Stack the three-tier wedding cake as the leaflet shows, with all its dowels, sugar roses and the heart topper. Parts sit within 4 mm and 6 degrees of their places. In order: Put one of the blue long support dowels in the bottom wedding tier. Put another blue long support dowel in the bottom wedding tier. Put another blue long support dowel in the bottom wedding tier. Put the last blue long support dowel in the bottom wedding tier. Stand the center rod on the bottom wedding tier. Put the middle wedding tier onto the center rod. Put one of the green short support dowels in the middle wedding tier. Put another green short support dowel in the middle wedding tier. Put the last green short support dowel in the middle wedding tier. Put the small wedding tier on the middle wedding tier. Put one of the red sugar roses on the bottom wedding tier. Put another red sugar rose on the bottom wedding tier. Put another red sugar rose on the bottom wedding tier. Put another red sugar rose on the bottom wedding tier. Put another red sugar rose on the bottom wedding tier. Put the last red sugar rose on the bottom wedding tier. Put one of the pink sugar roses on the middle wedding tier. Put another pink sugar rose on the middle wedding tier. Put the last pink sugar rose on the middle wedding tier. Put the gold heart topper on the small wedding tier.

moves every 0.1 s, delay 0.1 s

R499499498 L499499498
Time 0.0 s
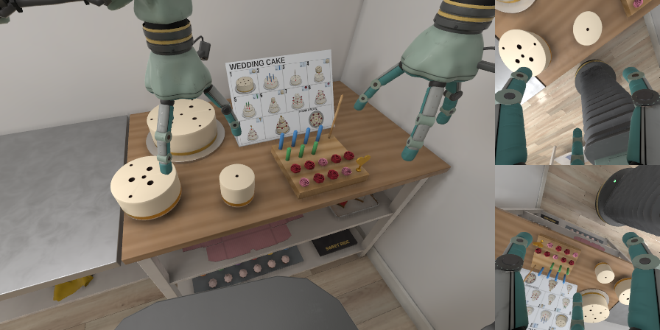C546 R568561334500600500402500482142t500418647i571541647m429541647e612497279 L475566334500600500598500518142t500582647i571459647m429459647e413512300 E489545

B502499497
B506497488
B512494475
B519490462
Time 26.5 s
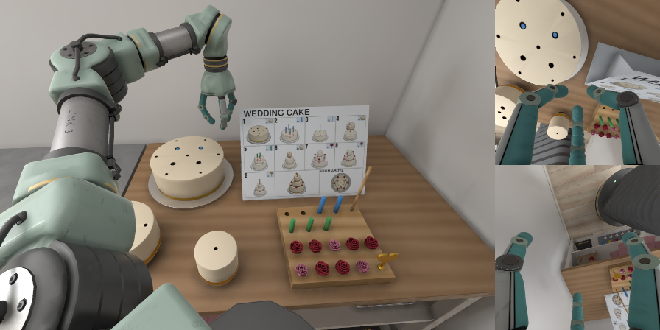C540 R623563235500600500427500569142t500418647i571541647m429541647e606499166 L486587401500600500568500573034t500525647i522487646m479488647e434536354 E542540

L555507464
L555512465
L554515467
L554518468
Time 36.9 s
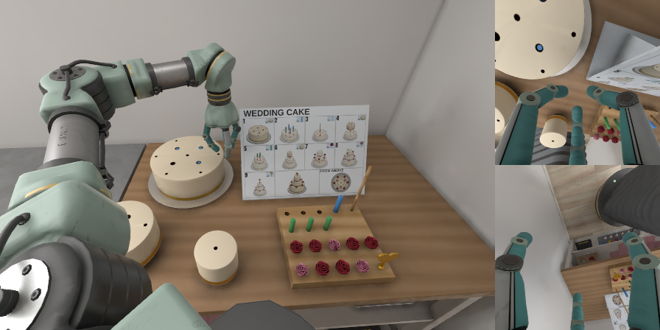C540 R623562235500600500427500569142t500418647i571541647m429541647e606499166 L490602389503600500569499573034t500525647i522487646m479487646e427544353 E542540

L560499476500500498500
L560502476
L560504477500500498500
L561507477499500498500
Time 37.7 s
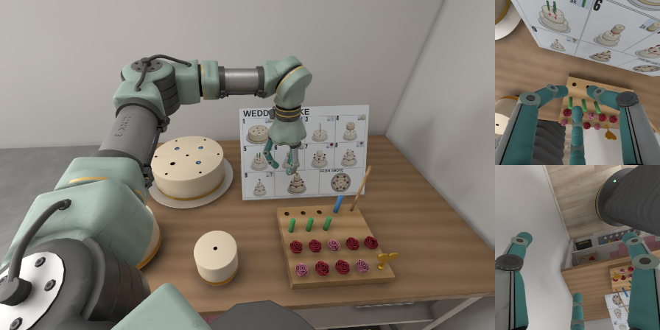C540 R623563235500600500427500569142t500418647i571541647m429541647e605499166 L532607373506600498568497573034t500525647i522487646m479487646e459545360 E542540

L560513482500500498500
L560515483500500498500
L559515483500500498500
L554517485500500498500
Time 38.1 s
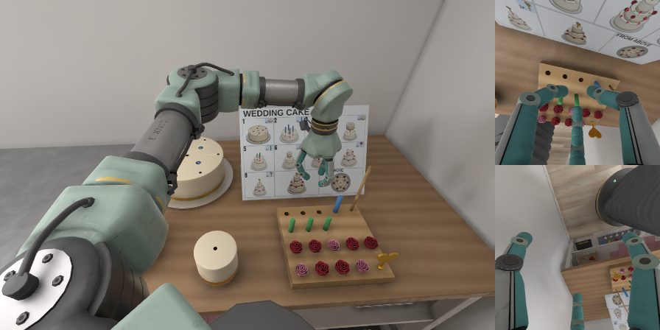C540 R623563235500600500427500569142t500418647i571541647m429541647e605499166 L553613367508600498568496573034t500525647i522487646m479487646e479549358 E542540

L546517488500500498500
L531518492500500498500
L517517495
L506511498
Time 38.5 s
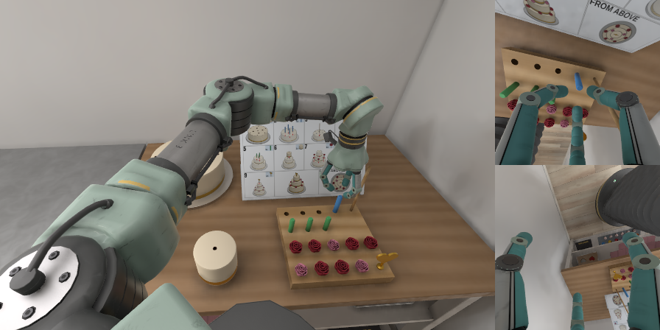C540 R623563234500600500427500569142t500418647i571541647m429541647e605499166 L566619363509600498568495573034t500525647i522487646m479487646e491553355 E542540

L501505499
hold
L498499500
hold
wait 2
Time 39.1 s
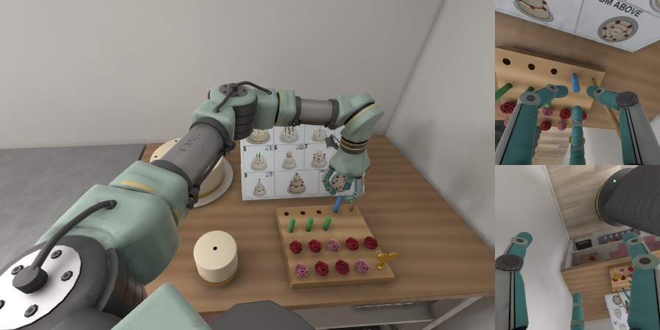C540 R623563234500600500427500569142t500418647i571541647m429541647e605499166 L567621363510599498568495573034t500525647i522487646m479487646e491554355 E542540

L498499500
L497499501
hold
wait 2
L498505499t500497500i498501500m502502500
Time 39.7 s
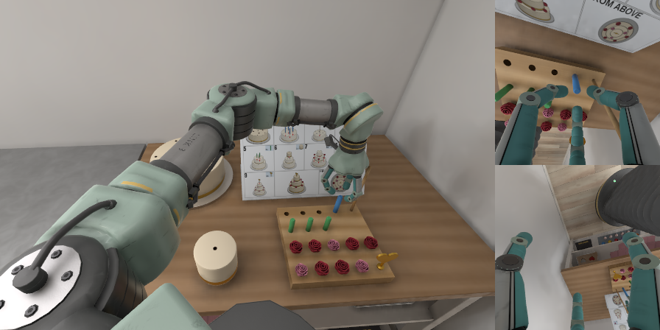C540 R623563234500600500427500569142t500418647i571541647m429541647e605499166 L567621364510599498568495573034t500525647i522487646m479487646e491554355 E542540

L498511499t500495500i497502500m504503500
L498517499t500495500i497502500
L499516500t500495500i497502500m504502500
L499511500t500495500i497502500m504502500
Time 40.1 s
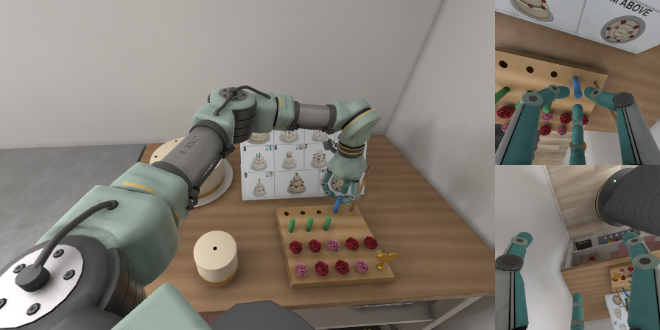C540 R623563234500600500427500569142t500418647i571541647m429541647e605499166 L567626364510599498568495573024t500519647i519489646m483490646e491558355 E542540

Lt500495500i496502500m504502500
Lt500495500i496502500m504502500
Lt500495500i496502500m504502500
Lt500495500i496502500m504503500
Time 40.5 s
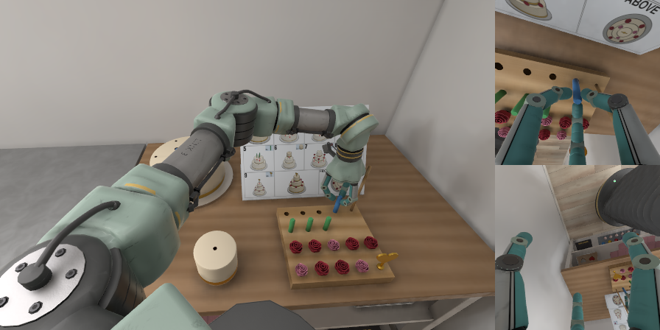C540 R623563234500600500427500569142t500418647i571541647m429541647e605499166 L567627364510599498568495573015t500514647i515491646m486492647e491558355 E542540

L499497499t500495500i496502500m504503500
L499488499t500499500i500501500m501501500
L498477499t500495497i494504497m507504496
L497468500500499499500t500490494i487508492m513508491
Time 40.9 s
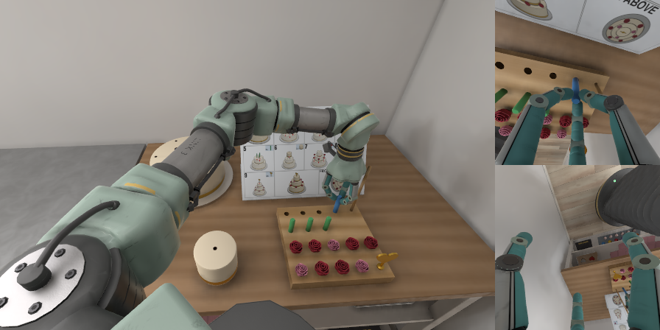C540 R623563234500600500427500569142t500418647i571541647m429541647e605499166 L567626364510599498568495573011t500511647i513492647m488493648e491558355 E542540

L494465501t500487492i484509490m517509489
L483468504500497500500t500488493m515509490
L470471507500496500500
L455474512500494500500t500489494
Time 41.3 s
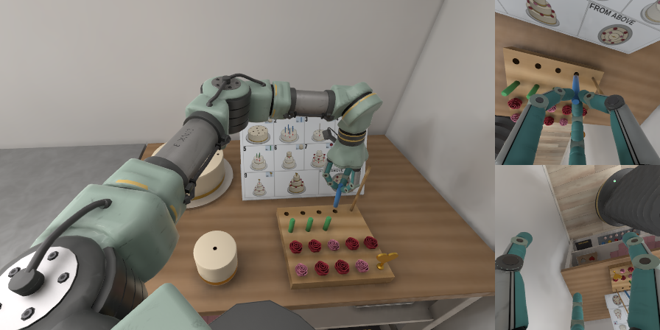C540 R623563234500600500427500569142t500418647i571541647m429541647e605499166 L562613365510599498566494575008t500510646i512493646m490494646e486550357 E542540

L445476514499494500500
L439478516499493500500
L436481517499493500500
L436484517500493500500
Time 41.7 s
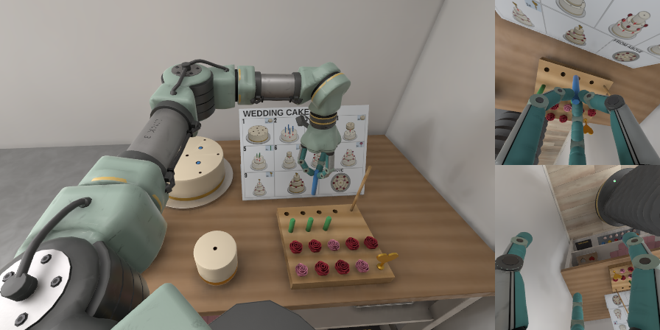C540 R623563234500600500427500569142t500418647i571541647m429541647e605499166 L543606371511599499560494580008t500510646i512493646m490494646e466546360 E542540

L436485517500493501500
L436487516500493501500
L436487517500493501500
L436489517500493500500
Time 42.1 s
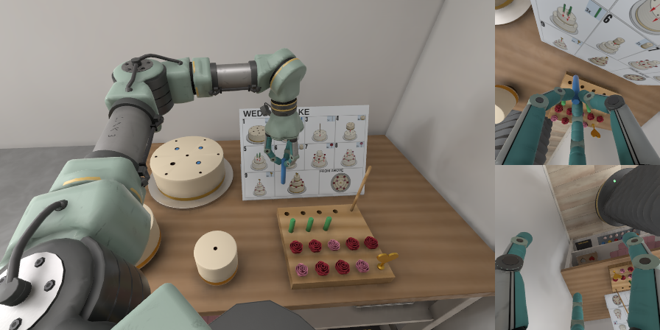C540 R623563235500600500427500569142t500418647i571541647m429541647e606499166 L520601378511599500553495585008t500510646i512493646m490494646e446544359 E542540

L436489517500493500500
L436490517500493500500
L436491516500493501500
L436492516500493501500
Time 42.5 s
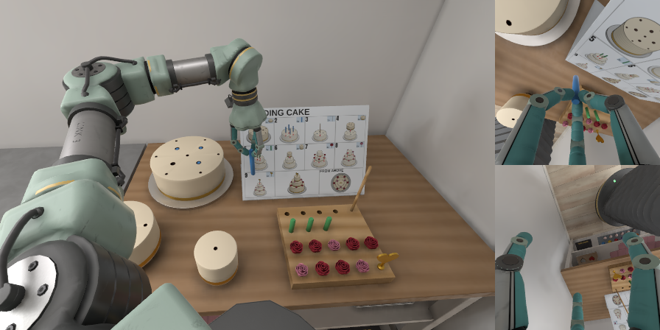C540 R623563235500600500427500569142t500418647i571541647m429541647e606499166 L498598385511599501545494589008t500510646i512493646m490494646e428545354 E542540

L435493516500492501500
L435493516500492500500
L435494516500493500500
L436495516500493500500
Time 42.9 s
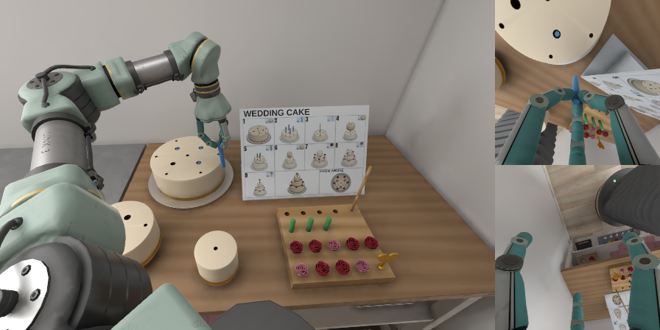C540 R623563235500600500427500569142t500418647i571541647m429541647e606499166 L476596391511599501537495593008t500510646i512493646m490494646e414547347 E542540

L436496516500493501500
L436497515500493501500
L436499514500493500500
L442502513500493500500
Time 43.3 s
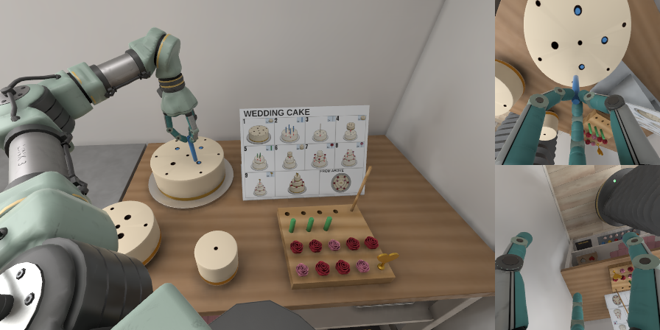C540 R624563235500600500427500569142t500418647i571541647m429541647e606499166 L456595397511599502530495595008t500510646i512493646m490494646e407550343 E542540

L450505511500494500500i484508490m515508491
L466510507501496501500
L480513503501497501500
L491510501
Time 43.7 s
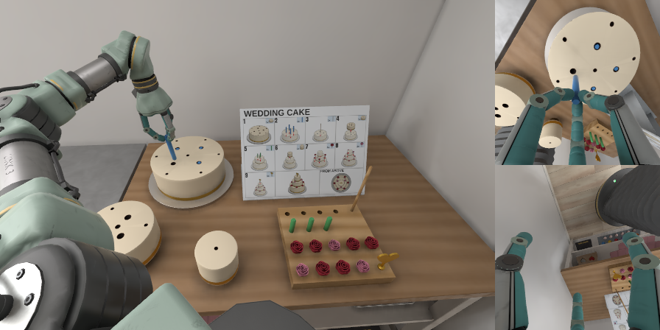C540 R624563235500600500427500569142t500418647i571541647m429541647e606499166 L440598401511599503523495597008t500510646i512493646m490494646e402553339 E542540

hold
hold
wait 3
L501498497
L502498497
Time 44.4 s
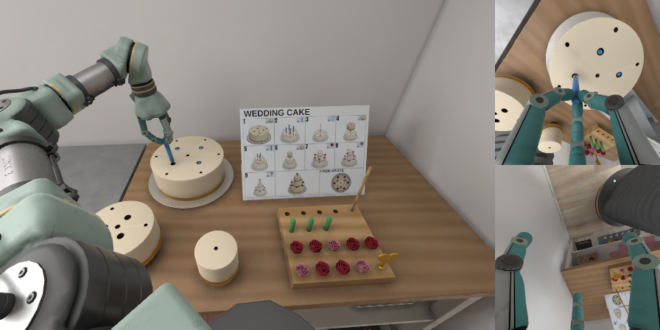C540 R624563235500600500427500569142t500418647i571541647m429541647e606499166 L438601402510599503522495597008t500510646i512493646m490494646e401553338 E542540

hold
hold
hold
L500501498
L500505498
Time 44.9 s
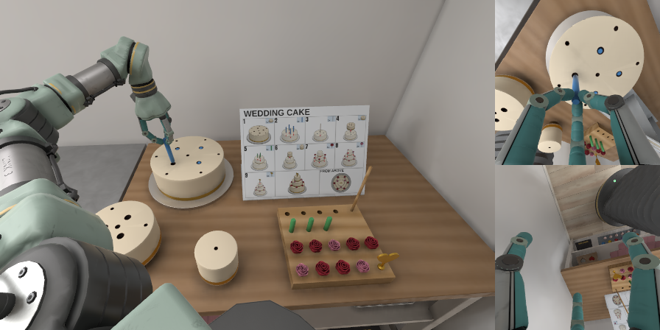C540 R624563235500600500427500569142t500418647i571541647m429541647e606499166 L439601402510599503522495597008t500510646i512493646m490494646e401554338 E542540

L500508497
L500511498
L500517498
L500524499
